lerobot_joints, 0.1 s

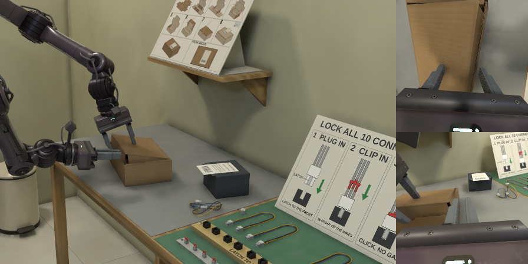R joints 16 23 -90 64 72 -15 53, 499 -139 924, 99 -1 -12, -2 -100 -3, 12. L joints 55 8 -86 57 -51 -38 32, 551 2 901, 30 -1 -95, -95 2 -30, 69. Torso joints 939. Base. Camera 180 -1549 1452, 37 88 -30, 93 -38 3
{"right_j1.pos": 16.2, "right_j2.pos": 22.6, "right_j3.pos": -89.6, "right_j4.pos": 63.5, "right_j5.pos": 72.5, "right_j6.pos": -15.2, "right_j7.pos": 52.9, "right_grip.pos": 11, "left_j1.pos": 54.9, "left_j2.pos": 7.7, "left_j3.pos": -85.8, "left_j4.pos": 56.8, "left_j5.pos": -51.3, "left_j6.pos": -38.4, "left_j7.pos": 32.0, "left_grip.pos": 62, "t1.pos": 938.6, "forward.pos": 0.0, "left.pos": 0.0, "turn_left.pos": 0.0}

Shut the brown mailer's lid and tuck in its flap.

{"right_j1.pos": 16.2, "right_j2.pos": 22.6, "right_j3.pos": -89.6, "right_j4.pos": 63.5, "right_j5.pos": 72.5, "right_j6.pos": -15.2, "right_j7.pos": 52.9, "right_grip.pos": 11, "left_j1.pos": 55.0, "left_j2.pos": 3.7, "left_j3.pos": -83.3, "left_j4.pos": 48.5, "left_j5.pos": -56.4, "left_j6.pos": -34.3, "left_j7.pos": 30.3, "left_grip.pos": 62, "t1.pos": 938.5, "forward.pos": -0.1, "left.pos": 0.0, "turn_left.pos": 0.0}
